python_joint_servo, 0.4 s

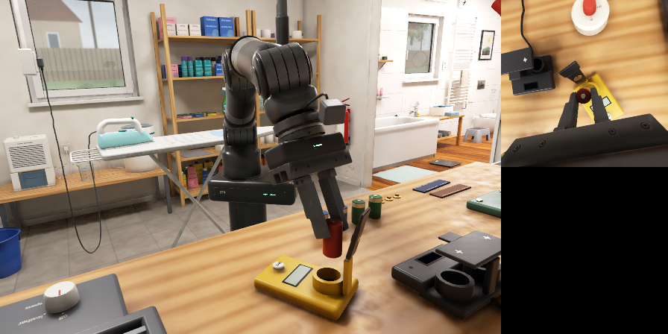R joints -19 55 8 45 5 58 -28, 820 367 984, 27 33 -90, 76 -65 -1, 25. Camera 1235 380 1176, -93 -27 -25, -27 96 -4
arm.servo_j([-0.339, 0.957, 0.144, 0.778, 0.095, 1.017, -0.492])
arm.gripper.move(0.025)

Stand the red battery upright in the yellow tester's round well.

arm.servo_j([-0.332, 0.968, 0.146, 0.783, 0.097, 0.999, -0.502])
arm.gripper.move(0.000)
